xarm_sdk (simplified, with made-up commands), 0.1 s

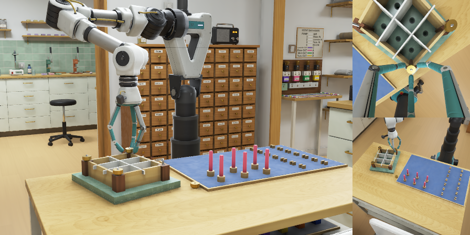R 355 -508 842, -1 0 -100, -97 -22 1, 37, tips 0 -25 199, 21 12 199, -22 12 200. Base. Camera 1464 -1134 1145, -80 58 -16, 59 81 0
arm.set_servo_cartesian([355.1, -508.4, 841.7, 179.6, 0.0, -77.1])
arm.set_gripper_position(181)
arm.move_thumb(0.0, -25.1, 199.3)
arm.move_index(21.4, 12.4, 199.1)
arm.move_middle(-21.8, 12.3, 199.6)
base.move(0.0, 0.0, 0.0)

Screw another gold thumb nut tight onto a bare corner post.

arm.set_servo_cartesian([355.2, -508.9, 841.3, 179.7, 0.0, -77.3])
arm.set_gripper_position(155)
arm.move_thumb(0.0, -21.6, 199.3)
arm.move_index(18.4, 10.9, 199.1)
arm.move_middle(-17.8, 10.8, 199.6)
base.move(-0.1, 0.1, 0.0)
